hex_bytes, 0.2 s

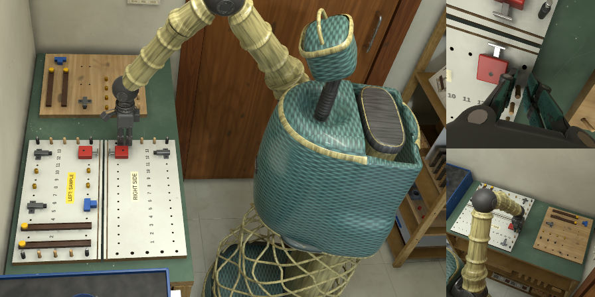R -153 1429 1365, 0 100 0, -14 0 99, 22. Base. Camera 1472, 10 72 69, 99 -14 0

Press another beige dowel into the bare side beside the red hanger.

7FC8007E9800800800CC8800800800
